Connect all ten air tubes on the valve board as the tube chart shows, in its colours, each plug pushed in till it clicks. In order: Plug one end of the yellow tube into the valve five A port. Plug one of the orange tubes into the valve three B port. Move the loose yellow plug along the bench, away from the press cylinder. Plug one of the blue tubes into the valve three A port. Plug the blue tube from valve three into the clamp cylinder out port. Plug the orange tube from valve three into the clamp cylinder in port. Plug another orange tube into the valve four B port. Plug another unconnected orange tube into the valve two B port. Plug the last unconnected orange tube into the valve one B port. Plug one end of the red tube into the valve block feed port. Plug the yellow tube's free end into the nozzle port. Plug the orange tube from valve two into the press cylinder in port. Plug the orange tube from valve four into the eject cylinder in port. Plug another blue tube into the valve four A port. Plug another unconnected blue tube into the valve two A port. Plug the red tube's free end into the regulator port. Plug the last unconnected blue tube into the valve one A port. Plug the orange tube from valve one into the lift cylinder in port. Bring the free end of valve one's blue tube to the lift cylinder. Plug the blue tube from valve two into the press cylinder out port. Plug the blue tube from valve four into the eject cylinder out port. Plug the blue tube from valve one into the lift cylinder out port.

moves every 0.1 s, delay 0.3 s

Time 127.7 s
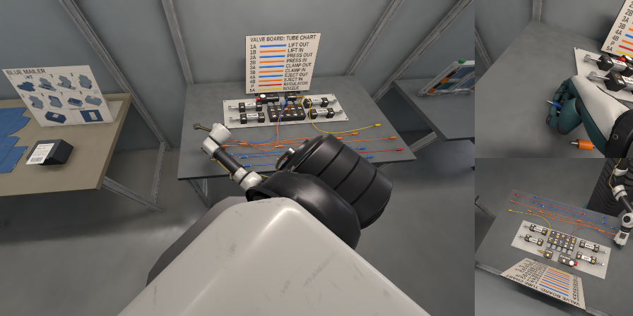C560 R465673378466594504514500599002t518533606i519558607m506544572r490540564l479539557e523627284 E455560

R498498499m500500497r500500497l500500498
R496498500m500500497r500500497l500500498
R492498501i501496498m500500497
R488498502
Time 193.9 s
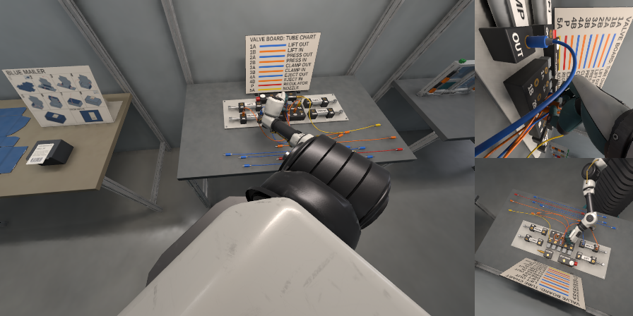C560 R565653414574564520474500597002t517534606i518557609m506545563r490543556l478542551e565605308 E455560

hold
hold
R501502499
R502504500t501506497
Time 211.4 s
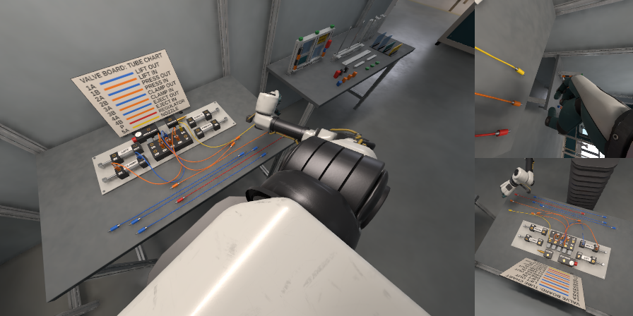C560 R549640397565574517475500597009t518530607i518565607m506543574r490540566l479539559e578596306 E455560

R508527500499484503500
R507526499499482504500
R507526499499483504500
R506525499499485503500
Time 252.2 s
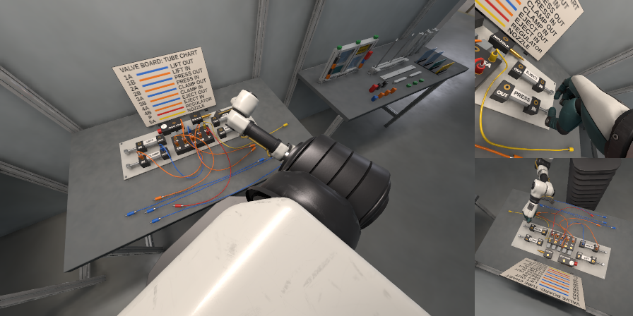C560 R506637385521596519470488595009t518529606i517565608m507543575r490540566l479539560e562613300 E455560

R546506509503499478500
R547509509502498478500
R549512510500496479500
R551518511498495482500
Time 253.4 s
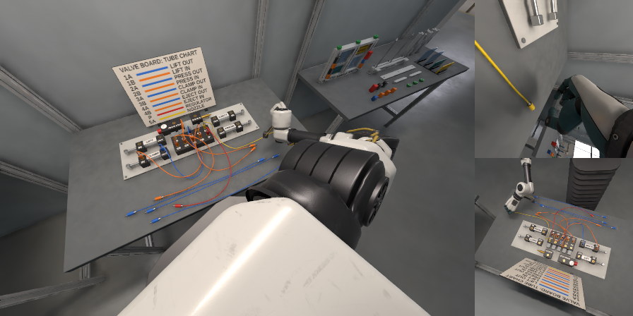C560 R563658398561572534449504586009t518529606i517565608m507543575r490540566l479539560e589585302 E455560

R500502499
hold
hold
R500504500500501500500
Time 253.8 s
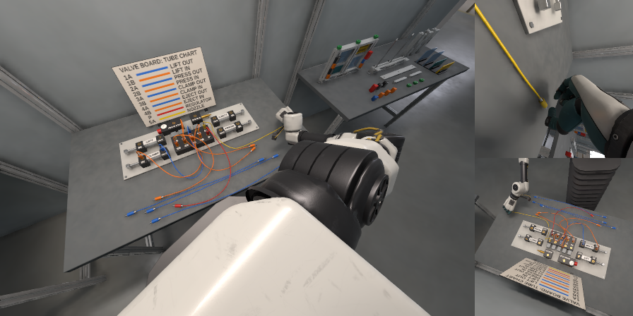C560 R567664398553579532448500585009t518529606i517565608m507543575r490540566l479539560e589586301 E455560

R500510500
R499514500
R499513499
R499511499
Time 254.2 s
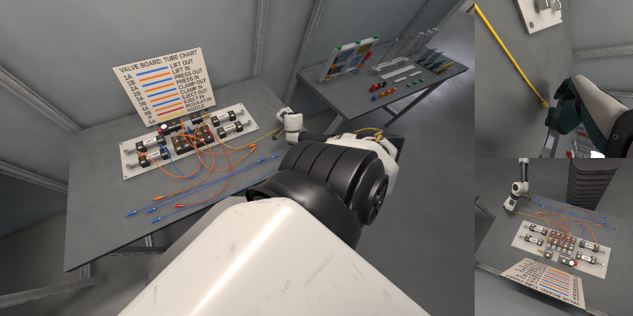C560 R567666398553579532448500586009t518529606i517565608m507543575r490540566l479539560e587589300 E455560

R498508499
hold
hold
hold
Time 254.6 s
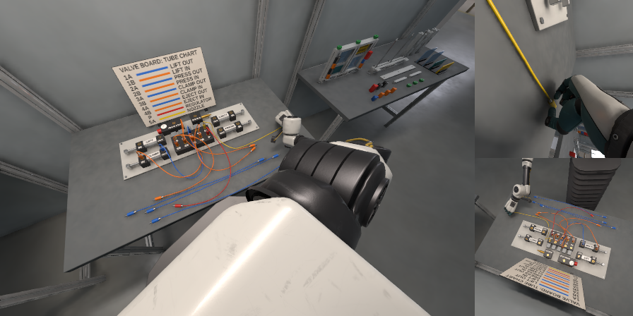C560 R567671398553579532448500586009t518529606i517565608m507543575r490540566l479539560e584596298 E455560

R500500500t500504500i501495500
R500500500500501500500
Rt500504500i501495500
Ri501495500
Rt500502500i500495500
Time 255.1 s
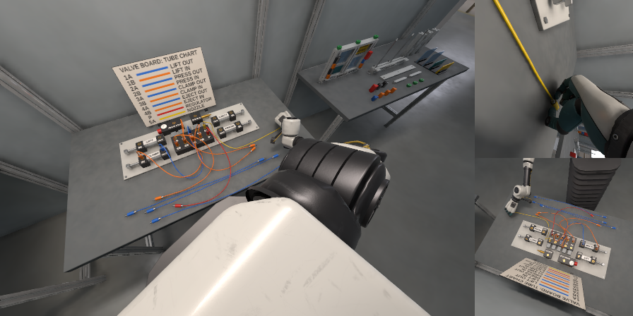C560 R567672399553579532448500586007t518531606i518563608m507543575r490540566l479539560e583597298 E455560

Rt500498499i500499499m500500499
Rt500501498i500498498m500500497r500501498l500500498
Rr500500497l501500497
Rt500503499i500497499m500500497r500500497
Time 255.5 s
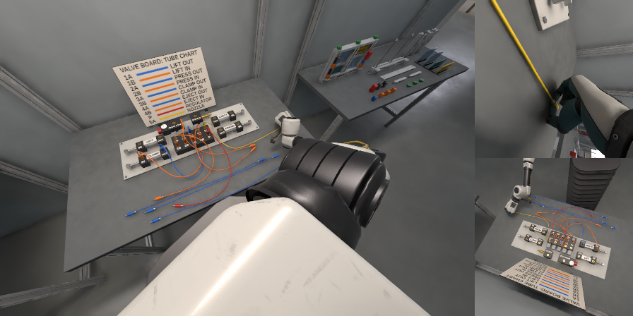C560 R567672399553579532449500586003t517533607i518559608m507543575r490540566l479539560e583597298 E455560

Rm500500497r500500497l501501497
Rm500500497r500500497
R499497500500499499500t501506498i501493498m500500497r500500497l500500498
R499494500500498497500t501511495i502488495m500500497r500501497l500500498
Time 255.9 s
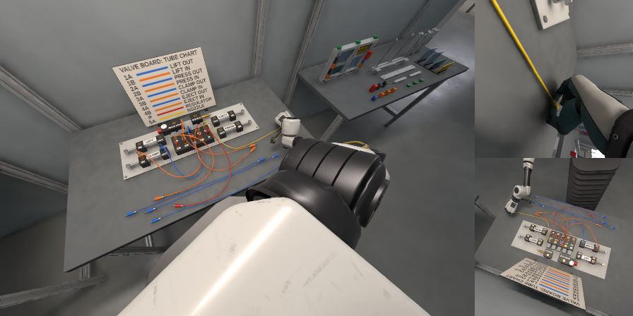C560 R567672399553579531449500586002t517533605i518559607m507543571r490540563l479539557e583597298 E455560

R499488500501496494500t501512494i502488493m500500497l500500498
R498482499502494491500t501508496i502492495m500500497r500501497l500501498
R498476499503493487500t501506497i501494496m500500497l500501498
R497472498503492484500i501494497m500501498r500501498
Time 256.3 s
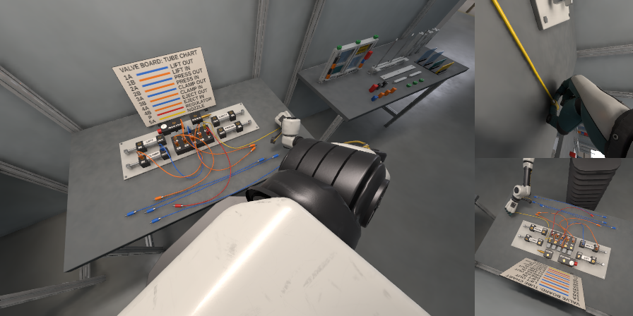C560 R567671399554578532448501585002t518534606i518558608m507544567r490541559l479540554e584595298 E455560

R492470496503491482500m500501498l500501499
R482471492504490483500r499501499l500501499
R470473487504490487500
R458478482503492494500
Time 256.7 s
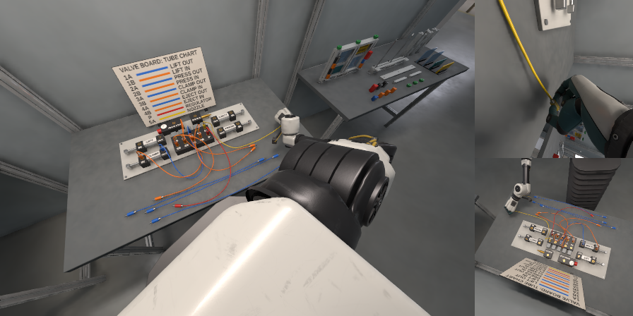C560 R567662399563566541440508580002t518534606i518558608m507544564r490542557l478541552e588588300 E455560

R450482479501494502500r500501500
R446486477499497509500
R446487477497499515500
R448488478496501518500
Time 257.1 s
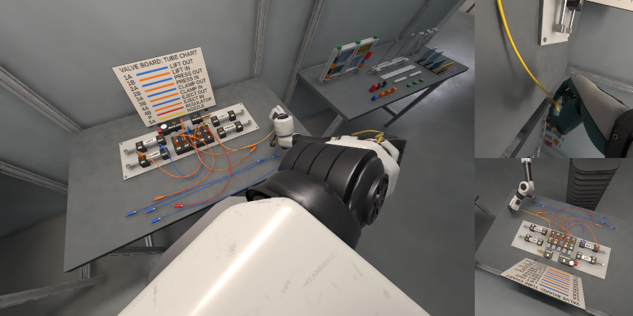C560 R555652394566555552432513572002t518534606i518558608m507545563r490542556l478542551e589589298 E455560

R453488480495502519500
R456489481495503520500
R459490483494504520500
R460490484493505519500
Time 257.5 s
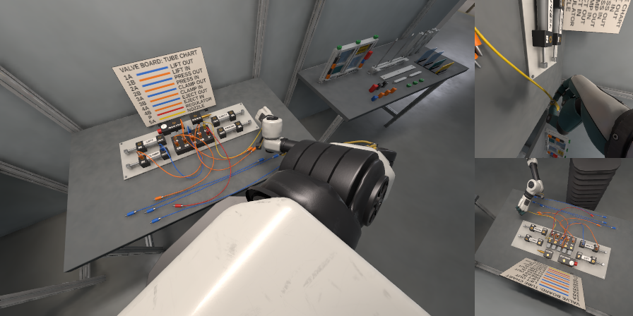C560 R535648385553568550430502572002t518534606i518558608m507545563r490543556l478542551e585596295 E455560

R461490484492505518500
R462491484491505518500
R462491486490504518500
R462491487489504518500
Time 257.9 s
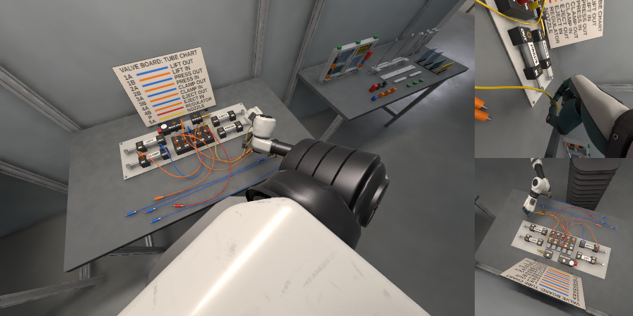C560 R518645378536584541435490576002t518534606i518558608m507545563r490543556l478542551e579604292 E455560

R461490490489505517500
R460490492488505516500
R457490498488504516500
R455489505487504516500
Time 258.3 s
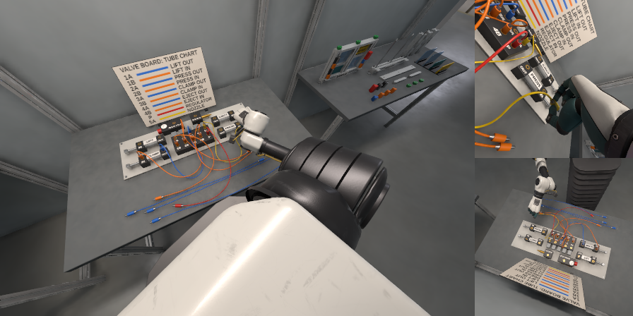C560 R503642373516595528443486581002t518534606i518558608m507545563r490543556l478542551e571611291 E455560

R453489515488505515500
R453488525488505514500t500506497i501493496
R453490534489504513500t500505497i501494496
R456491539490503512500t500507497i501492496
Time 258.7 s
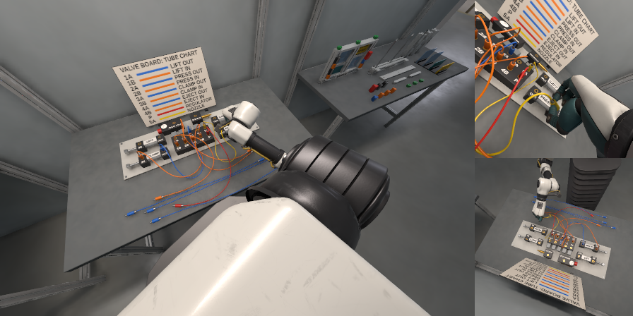C560 R486639372496599511451488586002t518534606i518558608m507545563r490543556l478542551e554619295 E455560

R458493540492503512500t501508496i502491495
R460494541493504513500t501510495i502489494
R457497539493504514500t501512494i502488493
R455499534493504515500t501513493i503487492
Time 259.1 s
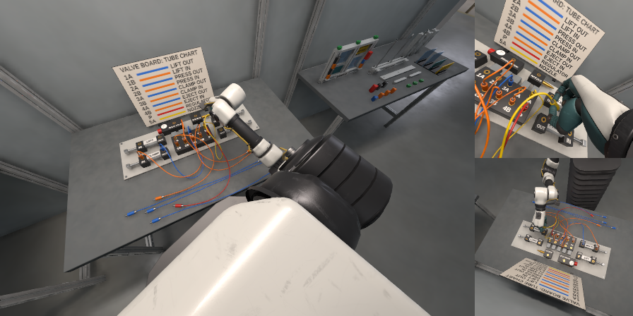C560 R469636385480598497457494590002t518534606i518558608m507545563r490543556l478542551e534618307 E455560

R452506527493504515500t501514492i503486491
R453516521494505515500t501516492i503485491
R462528515494506512500
R478537510495507507500
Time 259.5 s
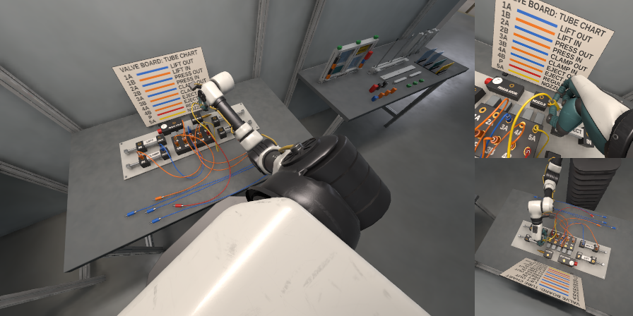C560 R451635399462592488462496593002t518534606i518558608m507545563r490543556l478542551e516611315 E455560

R491537506497507503500
R499531503499506501500
R501518501500504500500
R501508499t504512494i502485491r500500499
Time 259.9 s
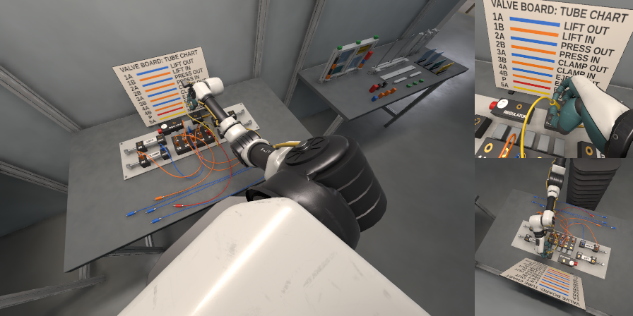C560 R438646405449584484469500595001t516535606i520558609m507545563r490543556l478542551e506607317 E455560

R500501499t503508497i501490494m500501499
Rt503506498i501491495
Rt502506497i502492495
hold
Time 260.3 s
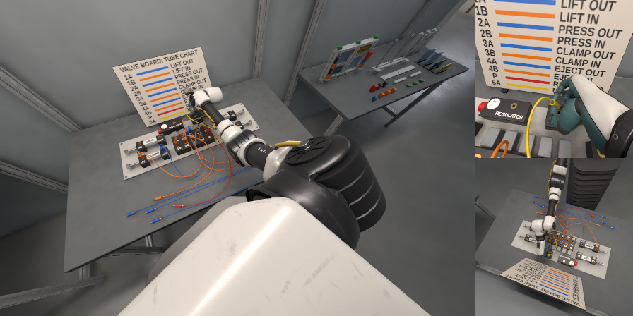C560 R437653406447584485473500596002t517534606i518558609m507545563r490543556l478542551e504607317 E455560

hold
hold
R501497498
hold
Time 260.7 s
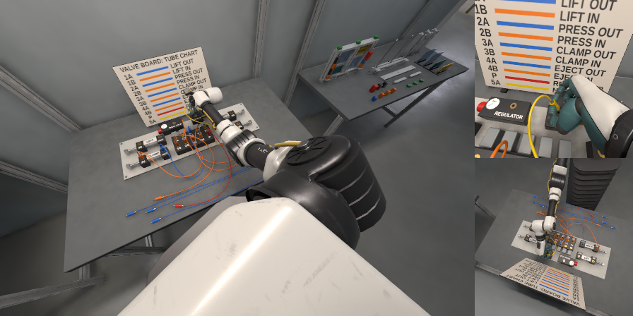C560 R437653406448584485474500596003t518534607i519558608m507546562r490543556l478542551e504606317 E455560

hold
hold
R499502499499500503500
R498505499499500506500
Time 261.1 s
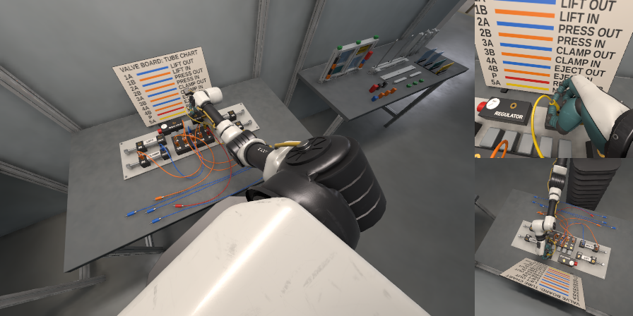C560 R437653406447584485474500596003t518534607i519558608m507546562r490543556l478542551e505607317 E455560

R499506500t500506497i500493496m500500501
R501505500i500494496
R502503499
R503502499t500506498i501494497
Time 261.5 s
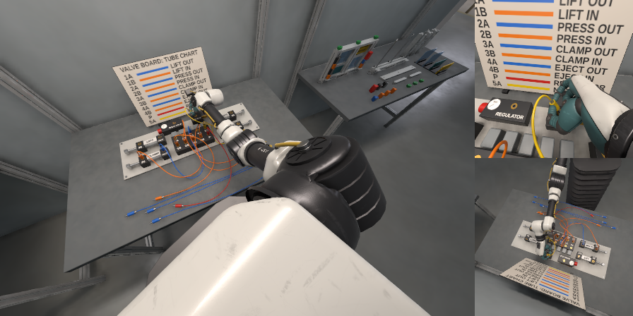C560 R437655406443581485474500596003t518534607i519558608m507546562r490543556l478542551e505606317 E455560

R506500499
R509500500t500505498
R510500500500500499500t500506497i501493496
R510501500500500497500t500507497
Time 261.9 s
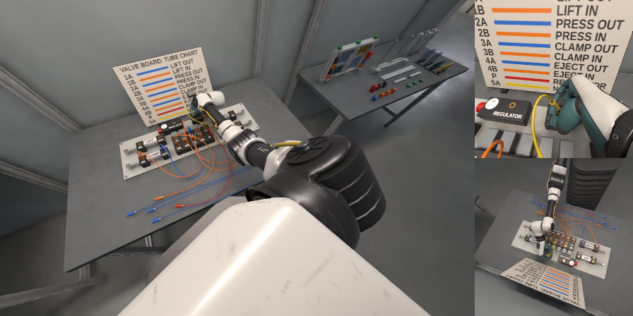C560 R438656407443581485474500596003t518534607i518558608m507546563r490543556l478542551e505606318 E455560

R507504499501500496500t500509496i502491495
R503505498501500495500t500510495i502490494
Rt500511495i502489494
Rt500512494
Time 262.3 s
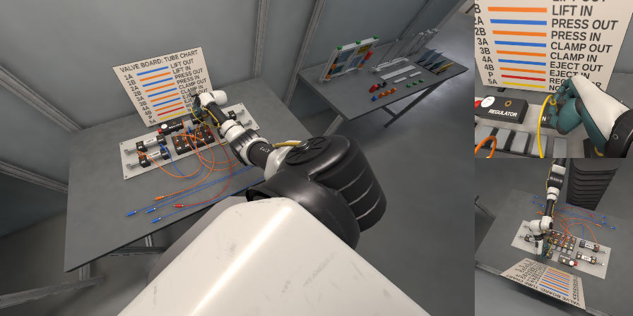C560 R441656408445582485474500596003t519533607i518558608m507546563r490543556l478542551e507607318 E455560

hold
Rt501512494
hold
R500501497t502518490i504484489r500500501
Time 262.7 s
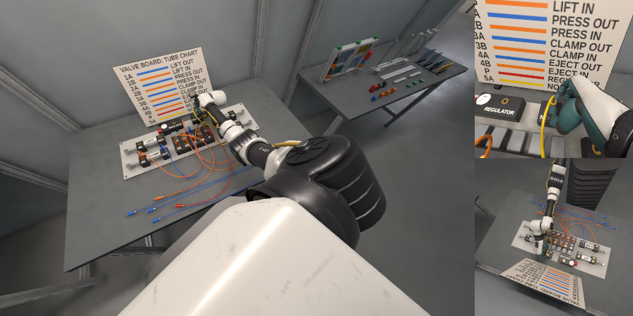C560 R441657408447584486474500596003t518534606i518558608m507546563r490543556l478542551e506607318 E455560

Rt502521488i504481487
R500503497t502521487
R499507497i504480486r500500499
R499509497i504480486
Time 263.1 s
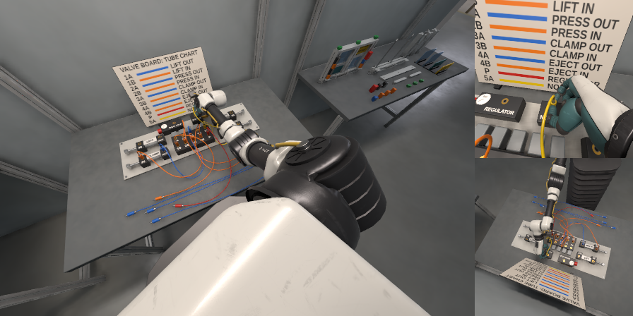C560 R441657408447584486474500596003t518534606i518558608m507546563r490543556l478542551e506607318 E455560

R499511496
R500513496
R499515496
R499516496
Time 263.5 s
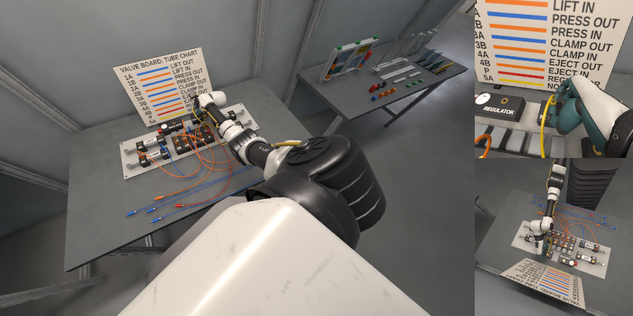C560 R441658408447584487474499596003t519534606i519558608m507546563r490543556l478542551e505606319 E455560

R499513496
R499514496
hold
hold
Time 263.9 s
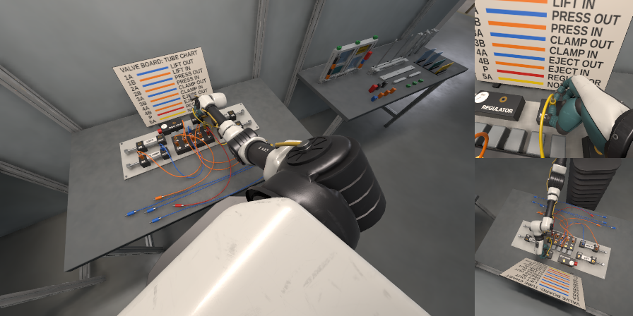C560 R441660409447583487474498597003t519534606i519558607m507546563r490543556l478542551e505606320 E455560

hold
R499504497t501517491i503485491
R500497498t500506498i501494498
R500495499t500499500i500501500
R501493499t500496500i500503500
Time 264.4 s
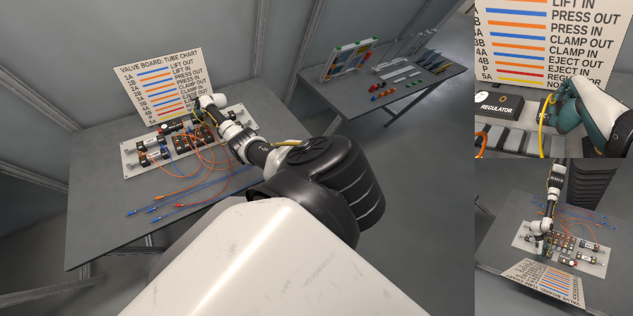C560 R441660409447583487474498597003t519534606i519558607m507546563r490543556l478542551e505606320 E455560

R502488499t501495501i500505500
R504483499501500500500
R508476499502499498500t500499499i500504500m500499503r500499502l500499501
R513468500503498495500t498501499i499502500m500499506r500498506l501497503
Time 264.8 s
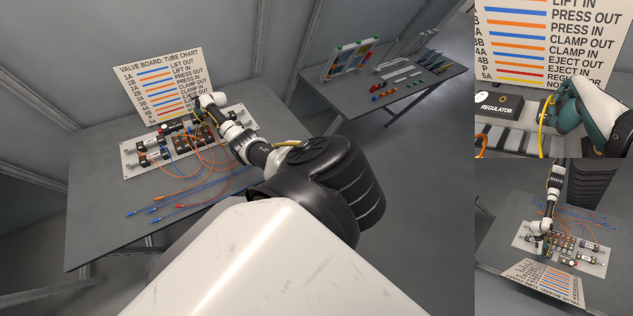C560 R442659407448584486474500596006t519531606i519559607m507546563r490543556l478542551e507607318 E455560

R520459496505496491500i499502500r500499504l500499504
R526456489507494488500m500500506r500499503l500499503
R533463479509493486500m500499505r500499505l500501504
R538475471510492485500m499499505l501499504
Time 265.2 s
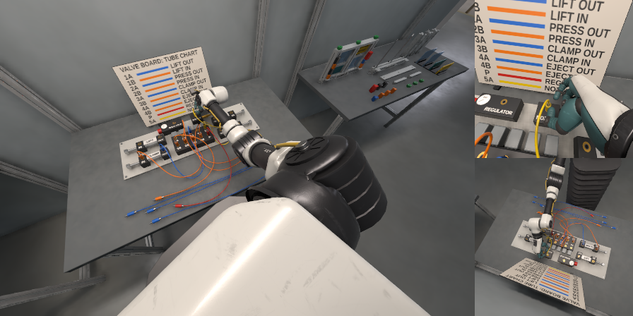C560 R446649408451586487472498596009t519529606i518564607m507544567r490541559l478540553e512608317 E455560

R541488466510492484500r500500504l501499504
R540494466510492484500
R539498467509492483500
R538501468509491483500
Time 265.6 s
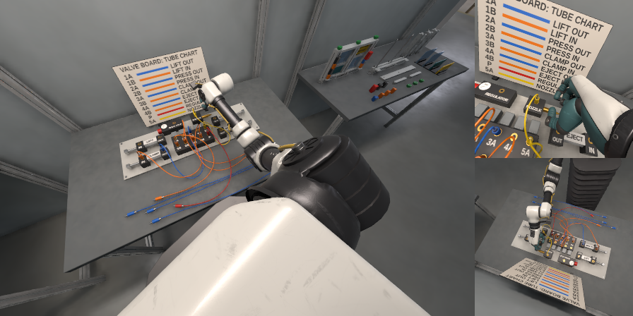C560 R459638400469595495463493593009t518530606i518564607m506543573r490540565l479540558e526614312 E455560

R537502468509491483500
R536504468510492483500
R535505469510492484500
R536507469510492484500
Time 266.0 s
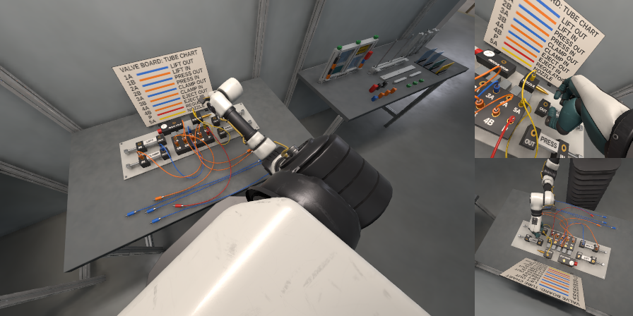C560 R475637389491599506452490587009t518530606i518565607m506543574r490540566l479539559e541618304 E455560

R536509470509492484500
R537512470509493484500
R537517470510493484500
R536521471510492484500
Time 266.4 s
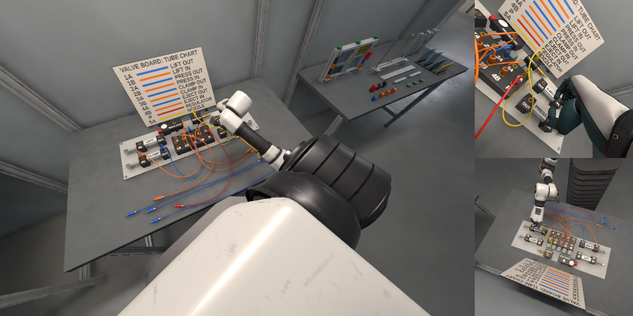C560 R489640378510598519441490580009t518530606i518565607m506543574r490540566l479539559e555618294 E455560

R536528471510492484500
R536532473509493484500
R532535476508494486500
R525534482506495489500
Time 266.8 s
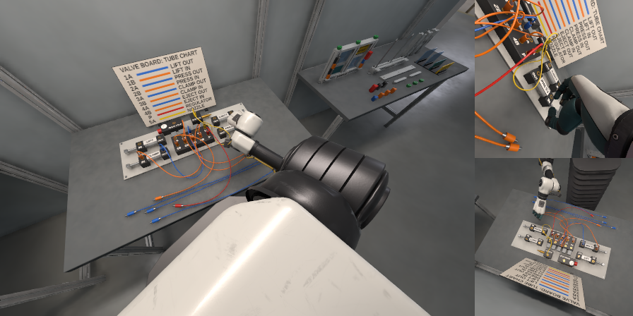C560 R505646367528590534431494572009t518530606i518565607m506543574r490540566l479539559e569616280 E455560

R517530487504497493500
R510524492502498496500
R503513497
R500505499
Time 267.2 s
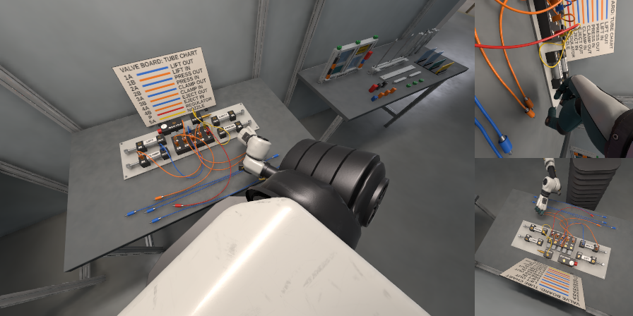C560 R517660359539580545425499567009t518530606i518565607m506543574r490540566l479539559e573615267 E455560

hold
hold
hold
hold
